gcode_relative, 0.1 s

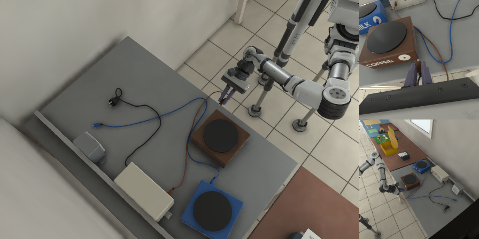R 571 -385 62, 72 -28 -64, -36 -93 0, 12. Base. Camera 1197 -351 1247, -37 -14 -92, -34 94 -1

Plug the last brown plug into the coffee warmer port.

G91 G1 X3.8 Y11.3 Z-2.4 A-0.1 B0.1 C-0.3 S0.3
